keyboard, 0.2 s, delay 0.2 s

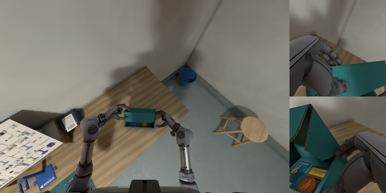R 92 775 116, -75 66 2, -3 -8 100, 76, tips 15 1 125, 25 91 125, 5 93 125, -11 40 66, -27 38 60. L -115 661 136, 82 56 -13, -17 3 -99, 36, tips 16 -23 124, 23 -73 125, 5 -76 125, -11 -40 65, -27 -38 58. Base. Head 0 69. Camera 851, 0 93 36, 100 0 0

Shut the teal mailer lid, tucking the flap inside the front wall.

R> x4 index 0 1 1 L> f7 s6 i6 e1 z5 middle 0 2 1
